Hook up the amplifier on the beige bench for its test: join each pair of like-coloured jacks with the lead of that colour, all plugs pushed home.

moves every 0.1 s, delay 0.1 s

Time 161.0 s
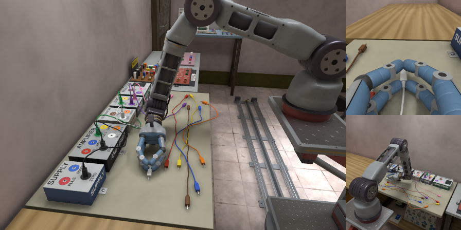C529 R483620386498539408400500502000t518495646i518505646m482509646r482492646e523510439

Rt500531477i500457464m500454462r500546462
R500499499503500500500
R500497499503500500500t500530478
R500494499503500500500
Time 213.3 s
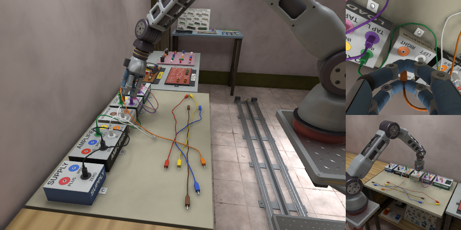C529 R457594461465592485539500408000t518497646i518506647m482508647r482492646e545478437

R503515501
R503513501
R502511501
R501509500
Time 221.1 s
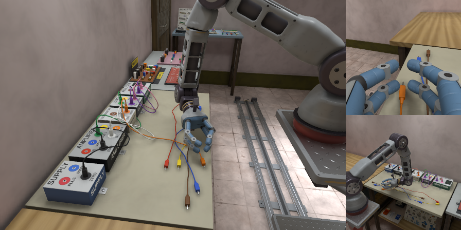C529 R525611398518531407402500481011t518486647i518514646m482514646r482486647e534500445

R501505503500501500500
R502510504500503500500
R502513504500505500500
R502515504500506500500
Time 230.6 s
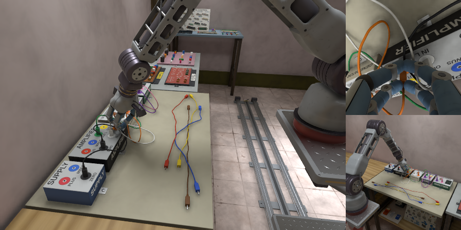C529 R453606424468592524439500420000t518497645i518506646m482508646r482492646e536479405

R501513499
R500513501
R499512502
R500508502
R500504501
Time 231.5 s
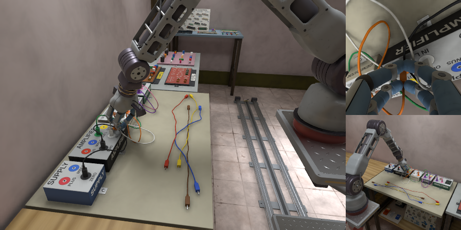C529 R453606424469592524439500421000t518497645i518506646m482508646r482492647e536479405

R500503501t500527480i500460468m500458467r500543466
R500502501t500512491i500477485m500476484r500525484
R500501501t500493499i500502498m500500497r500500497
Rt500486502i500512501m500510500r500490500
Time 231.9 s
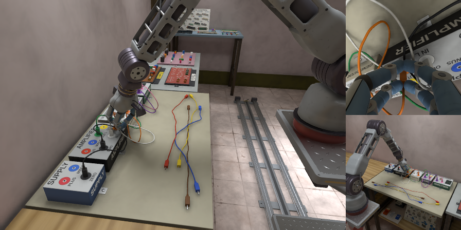C529 R453606424469592523439500420000t518494644i518505645m482508646r482492646e536479405

R500499500i500513502m500512501r500489501
R500496500m500511502r500489502
R501489500m500504501r500496501
R502483500500499500500
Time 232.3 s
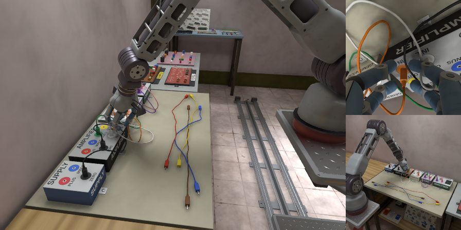C529 R453605424469592523439500421018t518482647i518517646m482520647r482480647e537478405

R504481502501497496500r500501500
R506483504502494491500m500499500r500501500
R509484507502492488500
R512485509503490486500
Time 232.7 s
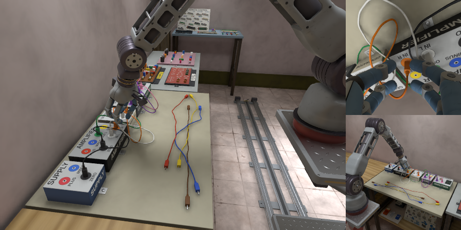C529 R456597426477594523446507416019t518482647i518518646m482519647r482481647e540475406

R513488513503489484500
R514489515503488483500t500502500i500499500m500498500r500502500
R516491519503489484500t500501500m500499500
R516492520503489484500t500510496i500487495m500486495r500514495
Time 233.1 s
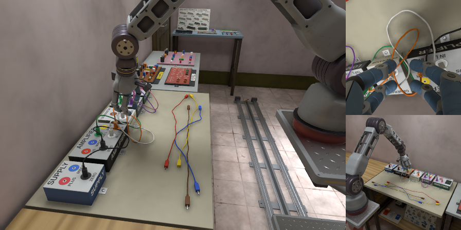C529 R462592432494597525463521410018t518483647i518517646m482517647r482483647e540474408

R517493522504489484500t500502500i500499500m500498500r500502500
R518494524504488483500t500501500i500499500m500498500r500502500
R519495526503488484500t500509497i500488496m500487495r500513495
R519497527503489484500t500499501i500501501m500501501r500498501
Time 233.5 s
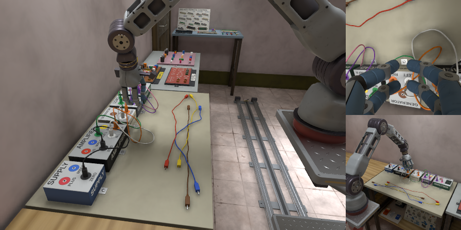C529 R470590442512595530484532406006t518489645i518511645m482510645r482490645e539476411

R520497529504489484500
R520498530504489483500m500507503
R521499532504489484500
R521500534504489484500
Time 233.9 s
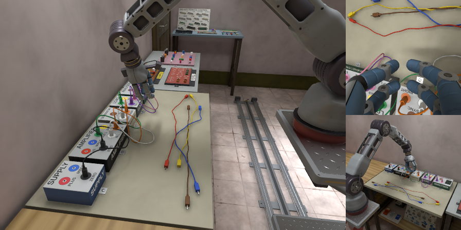C529 R479589454527588538507537408011t518486647i518513646m482513647r482486647e538479415

R522501535503489484500
R523502536503489484500
R523503537504488484500
R523504537504488484500
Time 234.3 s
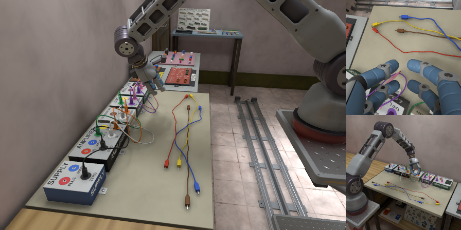C529 R489589469539579547530537412011t518486647i518514646m482514647r482486647e536482421

R524506539504489484500
R525506540504489484500
R525508541504488484500
R525509541503488484500
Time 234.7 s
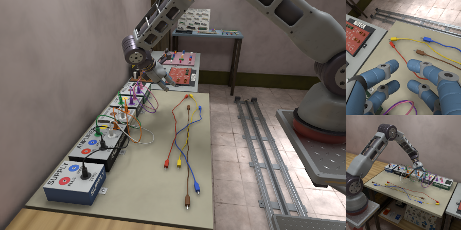C529 R499591486547566558552532421012t518486647i518514646m482514647r482486647e535486427

R525510541503489484500
R524512541504489484500
R524515541504489484500
R524517541504488484500
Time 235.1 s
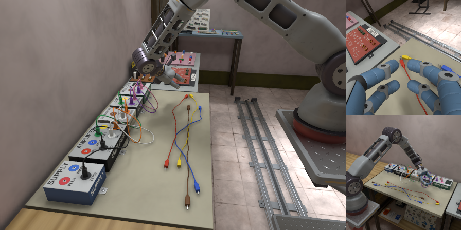C529 R509596503551552568570521431012t518486647i518514646m482514647r482486647e534492435

R522519539504488484500
R520521535504489484500
R516523528503490486500
R512524521502491488500
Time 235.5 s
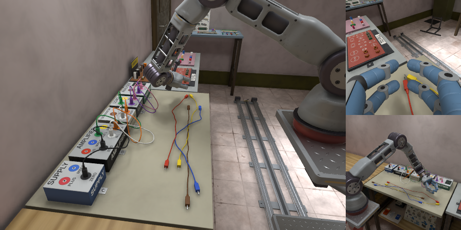C529 R517604518550538578582507444012t518486647i518514646m482514647r482486647e533502444

R507521513502493491500
R503518507502495494500
R501510502501497497500
hold
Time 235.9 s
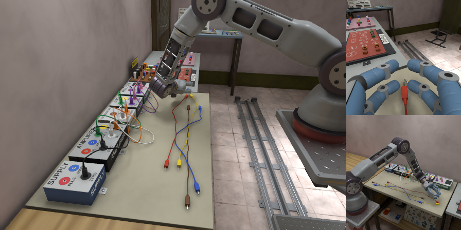C529 R519611522547531583587500450012t518486647i518514646m482514647r482486647e531509447

R500500500
hold
R500501500
R500505498500499500500
R499511496
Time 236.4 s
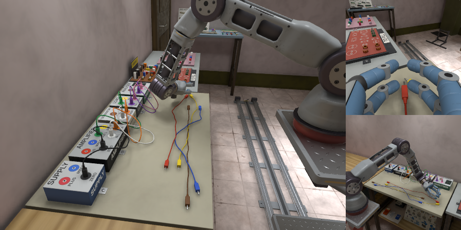C529 R519612522546531583587500451012t518486647i518514646m482514647r482486647e530510447

R499515495500498500500
R499517497500497500500
R500516498
R500514499
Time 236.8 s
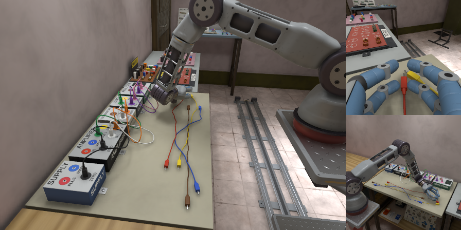C529 R519618520544531584589500454012t518486647i518514646m482514647r482486647e529514447

R500511499
R500508500
R500504500
hold
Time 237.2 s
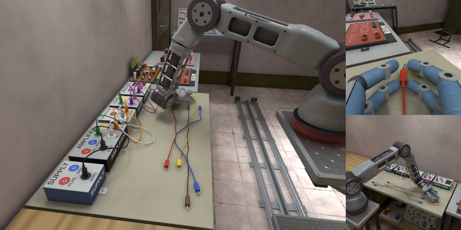C529 R519621520544531584589500454012t518486647i518514646m482514647r482486647e528517447

Rt500502500i500499500m500498500r500502500
Rt500506500i500496500m500495500r500505500
hold
Rt500506500i500496501m500494500r500506500
Rt500505500i500496500m500493499r500507499
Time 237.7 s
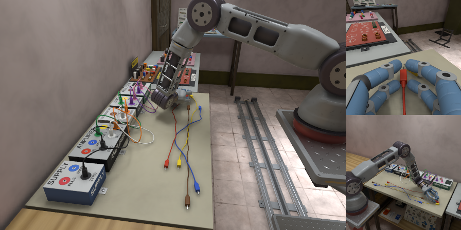C529 R518621520544531584589500454002t518492647i518510646m482513648r482487648e528517447

Ri500495500m500492499r500508499
Rt500501499i500498499m500495498r500504498
Rt500509496i500488495m500484493r500514494
Rt500505498i500494497m500490496r500508496
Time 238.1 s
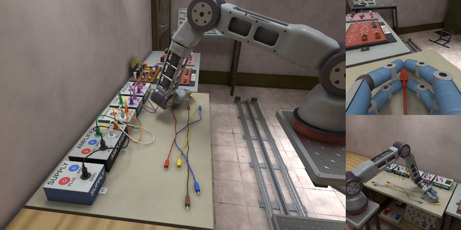C529 R519621520544531584589500454000t518495647i518508646m482512648r482491647e528517447

Ri500495498
Rt500507497i500490496m500486495r500510496
R500500502496500502500t500508496i500489495m500485494r500512495
R500498503493500504500t500508496i500487494m500483493r500513494
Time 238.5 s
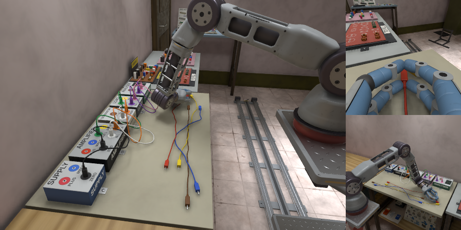C529 R519621520544532584589499454000t518496647i518507646m482511648r482493646e528516447

R501498503492500505500t500509495i500486493m500482492r500514493
R501499501493500504500t500510495i500485493m500482492r500515493
R500499501495500503500t500511495i500484492m500481491r500516492
R500500500497500502500t500511494i500483491m500480490r500518491
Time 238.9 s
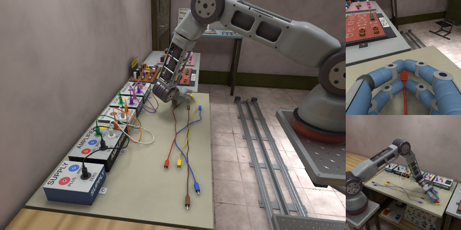C529 R519621521542543580589500454000t518496646i518507646m482510647r482493646e531510448

R500497500498500501500t500512493i500481490m500479489r500519490
R500494500497500502500t500513493i500480490m500477488r500520489
R500489499t500514493i500479490m500476488r500521489
R500485496t500514492i500478488m500475487r500522488
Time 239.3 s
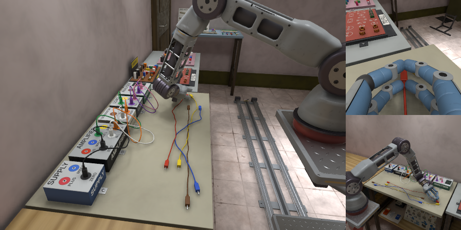C529 R519618520541546579589500454000t518497646i518507646m482509647r482493646e533506448

R498480489499501501500t500515491i500477487m500475486r500523487
R496475481497502503500t500516491i500476486m500474485r500525486
R491471471495503505500t500517490i500475485m500473484r500526485
R487471464494503506500t500518490i500474485m500471483r500527484
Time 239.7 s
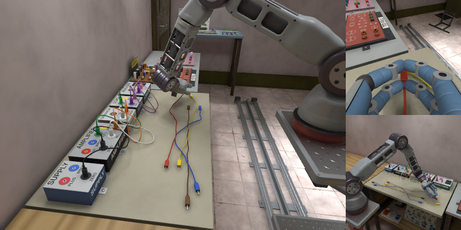C529 R517609513541551576588502452000t518497646i518507646m482509647r482493646e535496443

R485473457494504507500t500518489i500473484m500470482r500528483
R483474454494505508500t500519489i500472483m500469481r500529482
R481477452493505508500t500520488i500471482m500468480r500530481
R480479452492505508500i500470481m500467479r500531480
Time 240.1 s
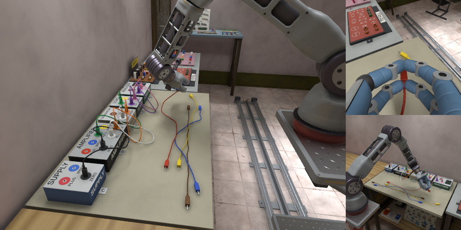C529 R510599495539561569584507447000t518497646i518507646m482509647r482493646e538484431

R480482452493505508500t500521487i500469480m500466478r500532479
R479483451493505508500t500522486i500468479m500465477r500533478
R478485451492505508500t500523486i500467478m500464476r500534477
R477485452492505509500t500524485i500466477m500463475r500535476
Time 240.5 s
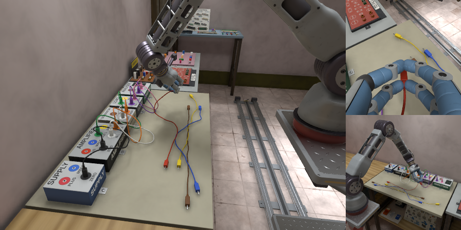C529 R502592474535572560580511440000t518497646i518507646m482509647r482493646e541476420

R476486452492505509500t500524484i500465476m500462474r500536475
R475487451492505509500t500525484i500464475m500461473r500537474
R475489452492505509500t500525483i500463474m500461472r500538473
R474490452492505510500t500526483i500462473m500460471r500539472
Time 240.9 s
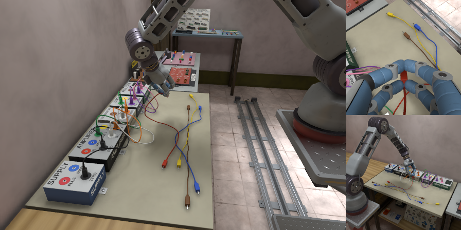C529 R491587454529582549574514434000t518497645i518507646m482509647r482493646e543472412

R474491452491506510500t500527482i500461472m500459470r500539471
R473491453491506510500t500527481i500460470m500458468r500540469
R473492454491506511500t500528480i500460469m500457467r500541468
R472493453490506512500t500529479i500459468m500456466r500542467
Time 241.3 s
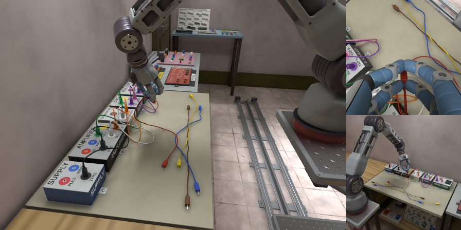C529 R480583434520591537566516426000t518497645i518506646m482509647r482493646e544471405

R470495454490506512500i500458467m500456465r500543466
R469496455489506512500t500530478i500457466m500455463r500543465
R468498457489507512500i500457464m500454462r500544463
R467499458488507513500t500531477i500456464m500453461r500545463
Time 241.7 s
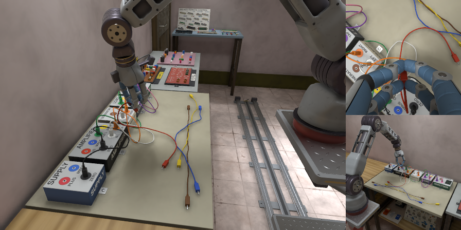C529 R467582415506597522556515419000t518498645i518506646m482509647r482493646e544471400

R466501461488507514500
R466502465488508515500
R466506470488508514500i500456463r500545462
R467508475488507514500
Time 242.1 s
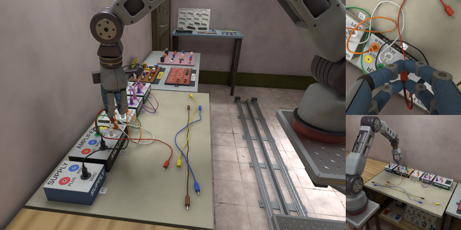C529 R453583400489599506544511411000t518498645i518506646m482509647r482493646e542473398

R468510481488507514500
R470512487488507514500
R474515493489507513500
R479514499491506511500
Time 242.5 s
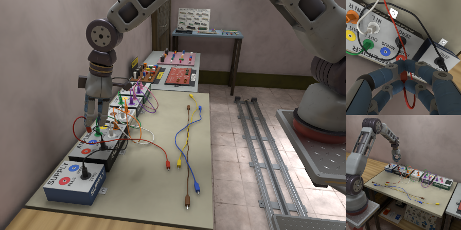C529 R440587393470595492534503406000t518498645i518506646m482509647r482493646e538477398

R484514504494504507500
R487514506497502504500
R493508504
hold
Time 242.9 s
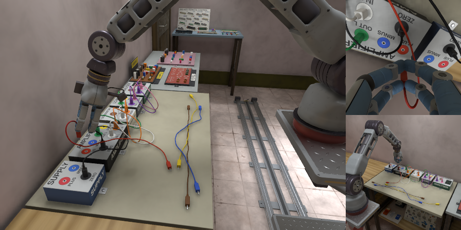C529 R434592394464592488530500405000t518498645i518506646m482509647r482493646e535480400

R500500500
hold
hold
hold
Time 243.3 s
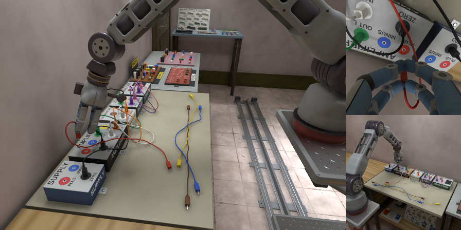C529 R434592394463592488530500405000t518498645i518506646m482509647r482493646e535480400

R503504501
R506508502499500500500
R508513502498499500500
R507515502
R505515502
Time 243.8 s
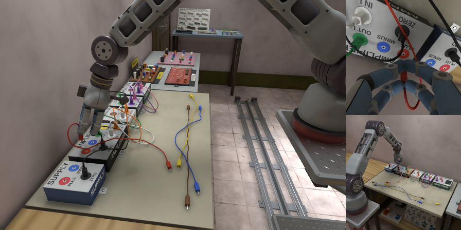C529 R437596395463592487531499405000t518498645i518506646m482509647r482493646e535481401

R503513501
R501511501
R501510500
R501508500
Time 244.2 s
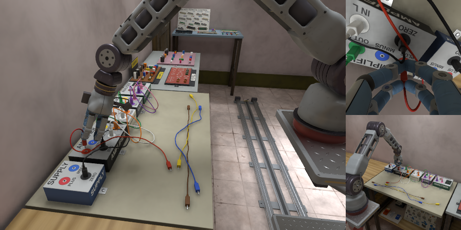C529 R438601395464592486531498405000t518498645i518506646m482509647r482493646e533483402

R501507500
R500507500
R500508500
hold
